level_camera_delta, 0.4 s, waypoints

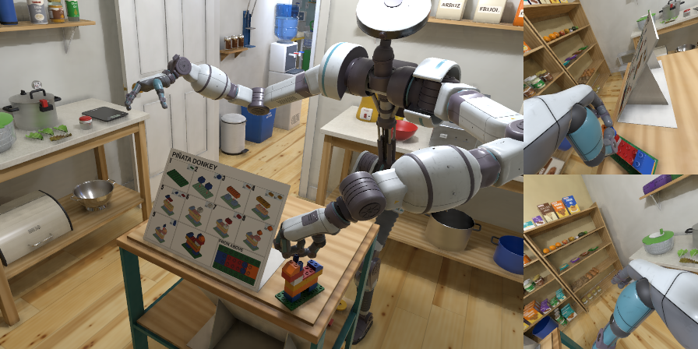R -441 483 1521, 7 59 -80, -100 0 -9, 119, tips 21 -14 152, 30 130 154, 6 130 155. L 121 626 777, -2 99 16, 100 1 5, 0, tips 24 -45 133, 28 -69 135, 9 -55 80. Base. Camera 1628, 3 45 89, 100 -6 0

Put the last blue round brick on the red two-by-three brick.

R500500500t500500500i500500500m500500500 L499503496500500500501t501495498i501505498m500500500 B500500500
